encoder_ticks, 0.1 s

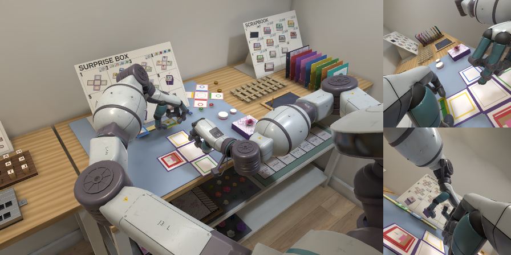R joints 120 39 -101 130 -6 -92 98, 744 -25 888, 72 0 -70, 70 0 72, 0, tips 30 54 100, 26 60 154, 8 54 93. L joints 120 22 -75 63 112 -80 -50, 861 -13 880, -12 0 -99, 4 100 0, 27, tips 23 -25 136, 24 -91 137, 8 -55 85. Torso joints 274. Base. Camera 106 455 1548, 64 -47 -61, -60 -80 0
3411,2489,903,3530,1981,1002,3161,0,30,54,100,26,60,154,8,54,93,3415,2294,1191,2767,3323,1139,1474,27,23,-25,136,24,-91,137,8,-55,85,274,0,0,2048

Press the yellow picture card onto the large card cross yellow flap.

3411,2489,904,3530,1981,1001,3160,0,30,55,100,26,61,154,8,54,93,3399,2317,1185,2838,3360,1129,1534,26,23,-26,136,24,-90,137,9,-55,85,274,0,0,2048
